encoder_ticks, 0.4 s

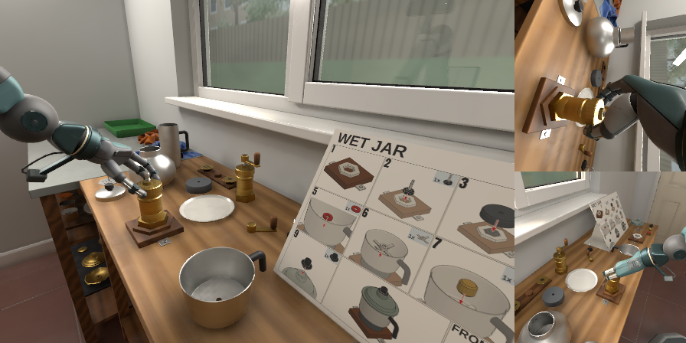R joints -11 11 133 -16 -54, 560 75 908, 50 -40 -76, 63 78 0, 55, tips 15 12 124, 24 82 125, 7 82 125. Torso joints 530. Base. Camera 398 -480 1152, 62 70 -36, 75 -66 2
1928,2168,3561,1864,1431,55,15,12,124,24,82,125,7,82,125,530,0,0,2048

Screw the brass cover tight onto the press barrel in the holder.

1952,2188,3443,2106,1773,38,16,26,123,23,76,125,7,76,124,530,0,0,2048
